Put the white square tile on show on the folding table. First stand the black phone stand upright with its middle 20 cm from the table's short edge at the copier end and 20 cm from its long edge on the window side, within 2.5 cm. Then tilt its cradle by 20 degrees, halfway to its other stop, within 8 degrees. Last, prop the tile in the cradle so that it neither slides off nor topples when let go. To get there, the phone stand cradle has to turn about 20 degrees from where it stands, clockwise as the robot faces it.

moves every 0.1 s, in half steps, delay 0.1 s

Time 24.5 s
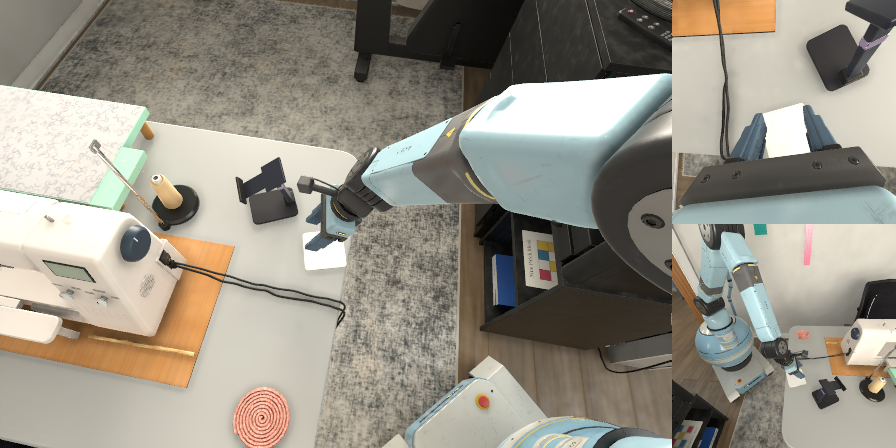C562 R488671332451587499500501600050e546532272

R502518494
hold
hold
hold
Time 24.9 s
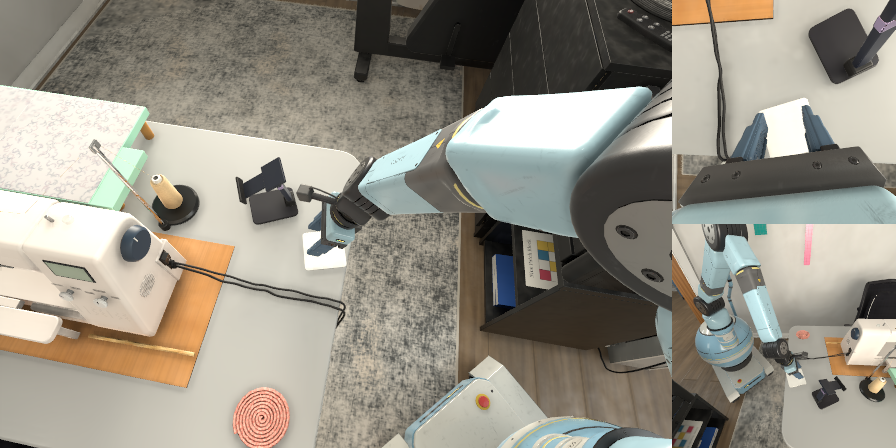C562 R488674331453588500501501600050e543533271

hold
hold
R500512500
R500522500501500498500
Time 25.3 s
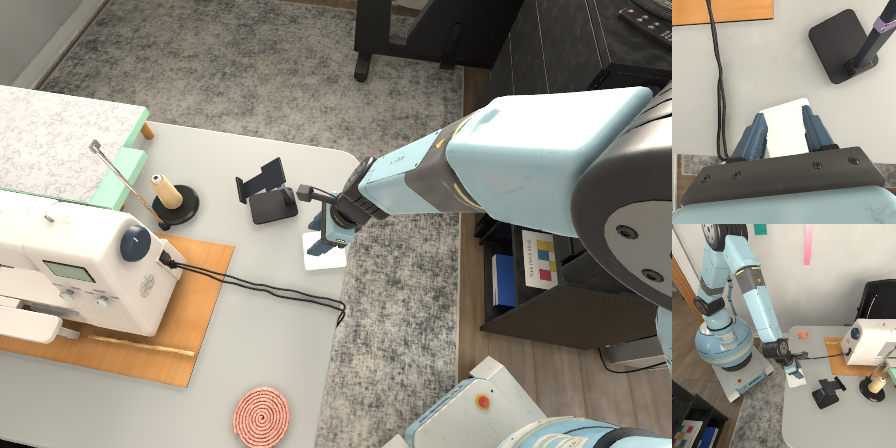C562 R488674331453588500501501600050e543533271

R499534502
R497542500
R499542502
R500534500502498501500
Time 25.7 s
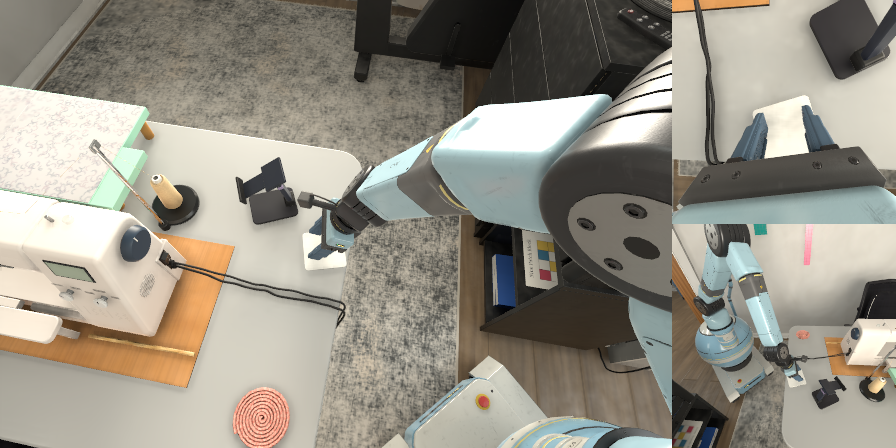C562 R488681331454589500501500600050e542537274

R504522501
R510516497500500500500
R521510495
R529508494
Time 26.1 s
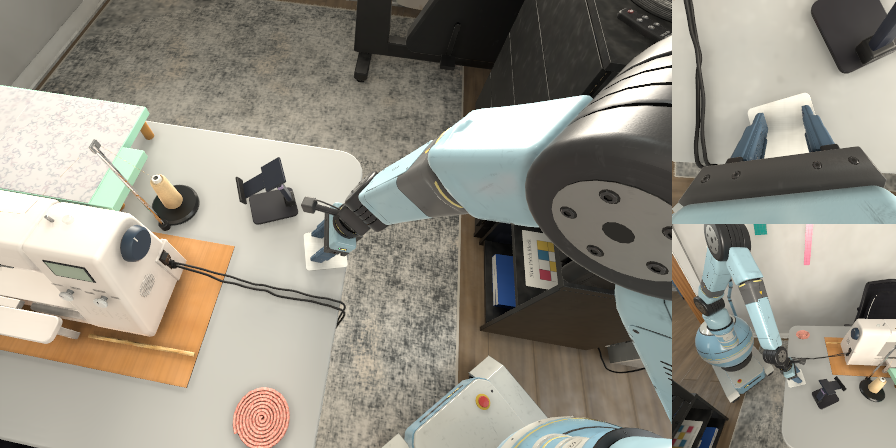C562 R490685331453588501501500600050e541539278

R535508493
R532508493
R525508496
R515508496
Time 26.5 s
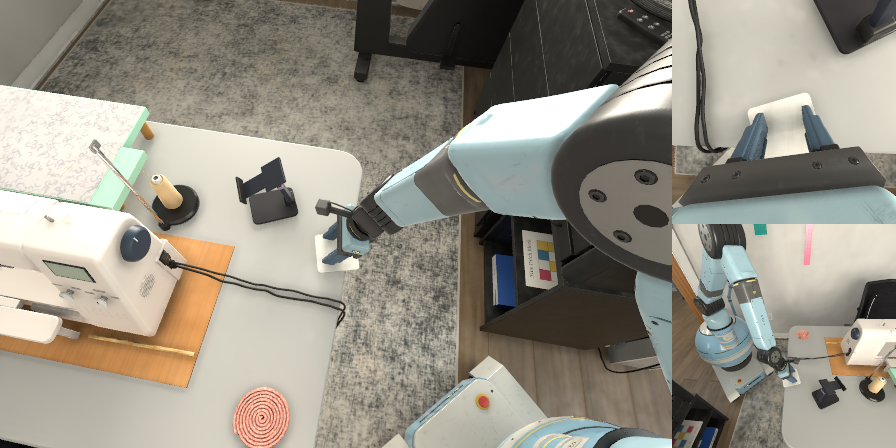C562 R497685330453588501501500600050e545537279

hold
hold
hold
R501502498
R503494500498500499500
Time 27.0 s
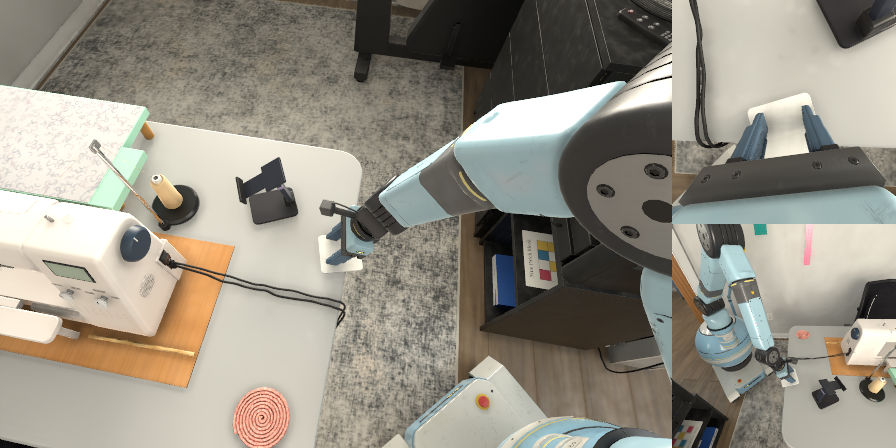C562 R498684330453588501501500600050e546536279

R508484499493504503500
R516478499485508507497
R526478498478512511500
R530482499474514513500
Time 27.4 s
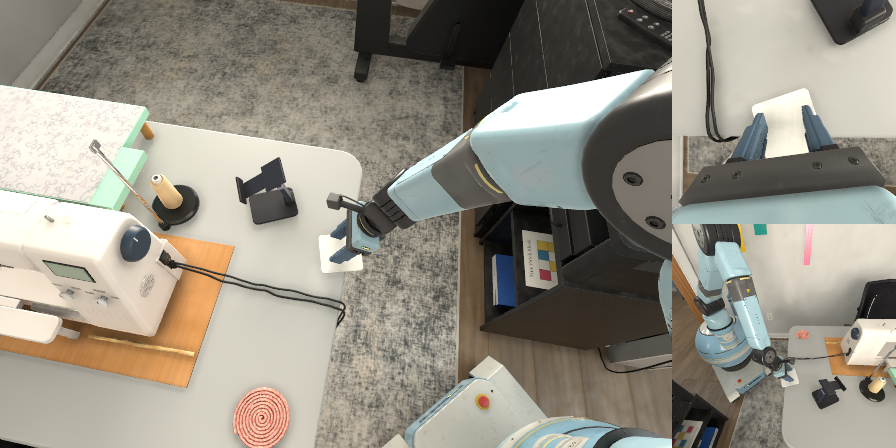C562 R501681330450586496505507600050e548534279

R533486499471514516500
R534492497470514515500
R532494496470516515500
R530496496468516517500
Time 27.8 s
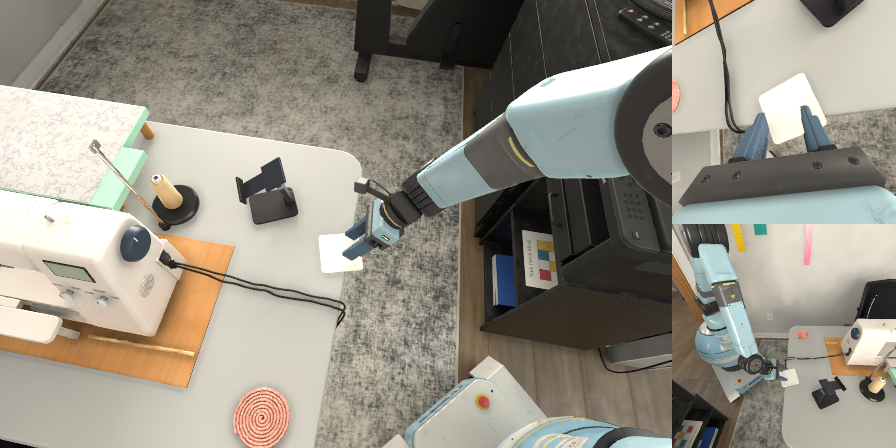C562 R508678329439578485514529595047e556534286

R528498498468516517500
R527500497470516515497
R525502493470516515500e530524548
R523504495470516515500
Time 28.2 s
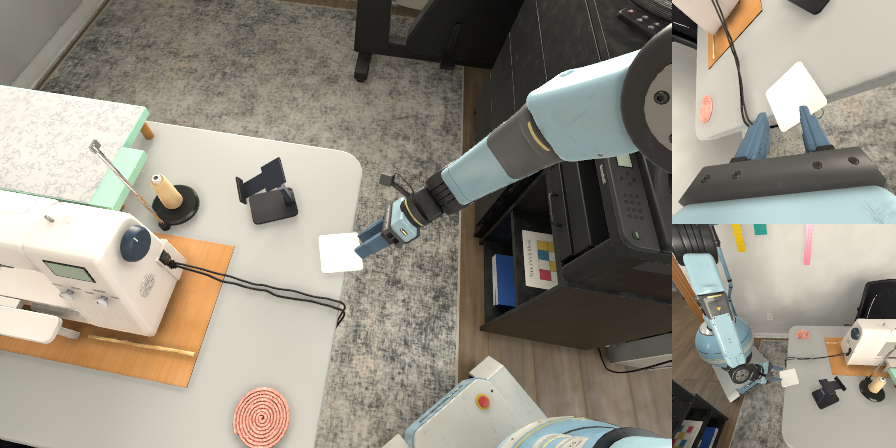C562 R515676328428565477520551584044e563537294

R520508497470516515500
R518508495470514515500
R515510496468514517500
R515512496468516517496
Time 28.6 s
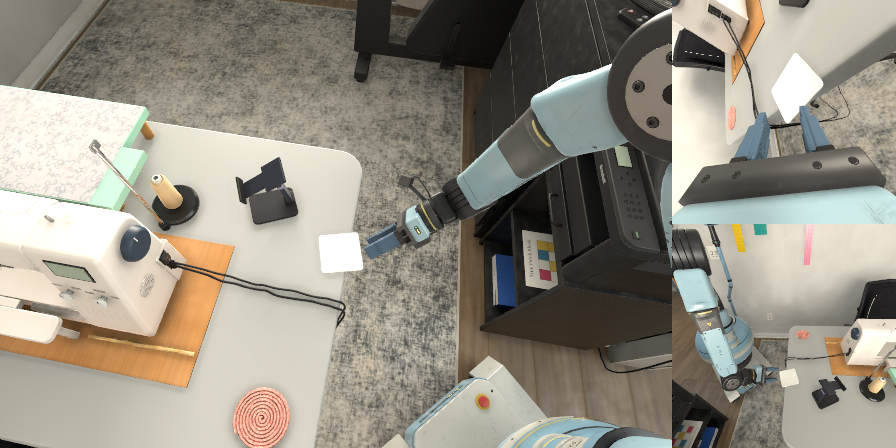C562 R519677327418551473521571567044e568542303

R512512496470516515500
R511512495470516515495
R505516496470516515500
R504516498471516516500
